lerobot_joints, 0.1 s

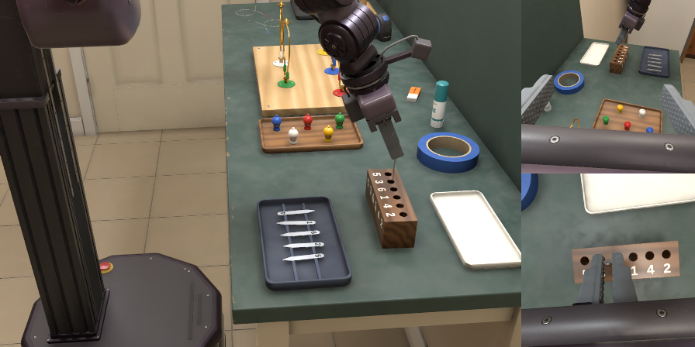R joints -40 131 16 103 -36 6 -43, 562 -372 124, 40 -2 -92, -4 -100 0, 8. L joints 32 50 -10 119 -64 18 -120, 480 83 314, 25 -92 -29, -97 -24 -9, 110. Torso joints 711. Camera 308 -1204 615, 4 84 -53, 100 -6 -2
{"right_j1.pos": -39.7, "right_j2.pos": 130.9, "right_j3.pos": 16.2, "right_j4.pos": 103.2, "right_j5.pos": -36.0, "right_j6.pos": 5.8, "right_j7.pos": -42.5, "right_grip.pos": 7, "left_j1.pos": 31.5, "left_j2.pos": 50.5, "left_j3.pos": -10.1, "left_j4.pos": 118.6, "left_j5.pos": -63.8, "left_j6.pos": 18.0, "left_j7.pos": -119.5, "left_grip.pos": 100, "t1.pos": 711.1}

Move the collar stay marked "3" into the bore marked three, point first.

{"right_j1.pos": -40.8, "right_j2.pos": 132.1, "right_j3.pos": 17.4, "right_j4.pos": 103.7, "right_j5.pos": -36.0, "right_j6.pos": 5.1, "right_j7.pos": -40.8, "right_grip.pos": 5, "left_j1.pos": 31.6, "left_j2.pos": 50.4, "left_j3.pos": -10.2, "left_j4.pos": 118.5, "left_j5.pos": -63.8, "left_j6.pos": 17.9, "left_j7.pos": -119.5, "left_grip.pos": 100, "t1.pos": 711.1}
